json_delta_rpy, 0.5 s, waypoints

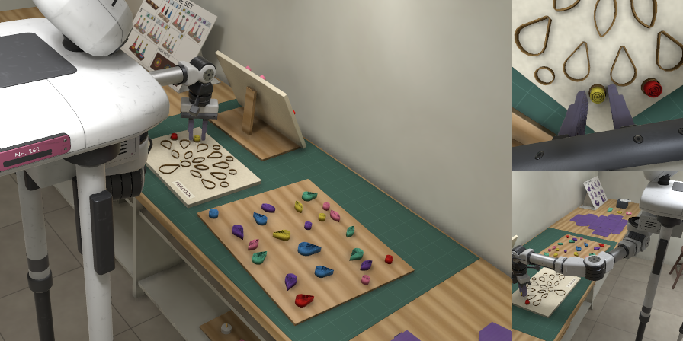R 725 366 835, 0 0 -100, -84 55 0, 28. Base. Camera -296 -977 1843, 58 60 -55, 77 -63 11

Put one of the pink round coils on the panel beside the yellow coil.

{"arm": {"position": {"x": -0.1, "y": -10.8, "z": 16.6}, "rotation": {"roll": -0.3, "pitch": 0.1, "yaw": 0.0}, "grip": 0.30}, "base": {"forward": 0.0, "left": -0.2, "turn_left": 0.0}}
